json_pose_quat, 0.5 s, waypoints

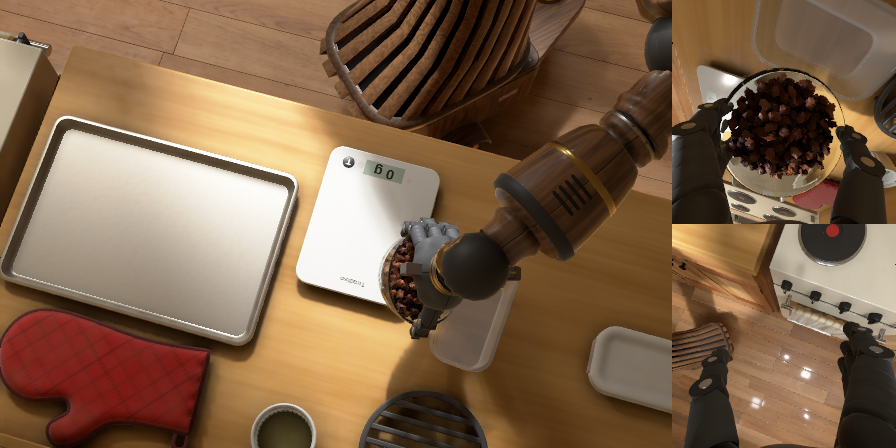R 695 -252 205, 15 41 -90, 94 -35 0, 126, tips 0 -75 145, 23 74 147, 0 74 147, -23 74 147. L 429 608 117, 6 -25 -97, 54 82 -18, 126, tips 0 73 145, 23 -66 147, 0 -74 146, -23 -60 147. Camera 683 844 1424, -14 -26 -96, -87 49 -1
{"right": {"position": [0.695, -0.252, 0.205], "rotation": [0.129, -0.800, -0.557, -0.181], "gripper": 0.126, "thumb": [0.000, -0.075, 0.145], "index": [0.023, 0.074, 0.147], "middle": [0.000, 0.074, 0.147], "ring": [-0.023, 0.074, 0.147]}, "left": {"position": [0.429, 0.608, 0.117], "rotation": [0.067, 0.278, 0.951, -0.113], "gripper": 0.126, "thumb": [0.000, 0.073, 0.145], "index": [0.023, -0.066, 0.147], "middle": [0.000, -0.074, 0.146], "ring": [-0.023, -0.060, 0.147]}}

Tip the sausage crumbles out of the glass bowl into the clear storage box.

{"right": {"position": [0.694, -0.252, 0.205], "rotation": [0.129, -0.801, -0.556, -0.182]}, "left": {"position": [0.423, 0.615, 0.123], "rotation": [0.151, 0.266, 0.935, -0.177], "gripper": 0.114, "thumb": [0.000, 0.043, 0.151], "index": [0.023, -0.047, 0.151], "middle": [0.000, -0.061, 0.151], "ring": [-0.023, -0.039, 0.149]}}
